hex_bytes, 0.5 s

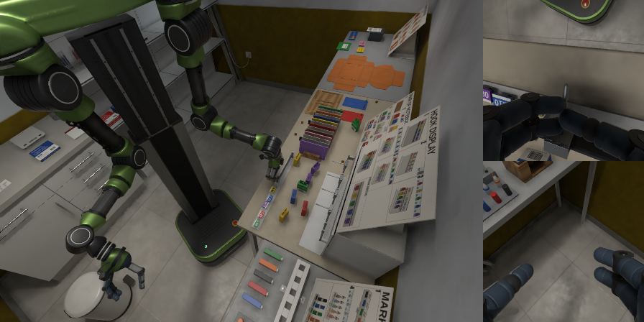R -481 802 130, 19 77 -61, -95 0 -31, 64, tips 0 -41 145, 12 40 146, -12 40 146. L 53 957 653, -14 94 -32, 48 34 81, 0, tips 0 5 126, 12 -8 129, -12 -7 129. Base. Camera 996, -9 77 63, 99 12 0

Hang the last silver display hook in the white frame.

8008008008008008007D280080080080080080080080080071466B5F57EF81A7F5FFF8008008008008137FE800800800800800800
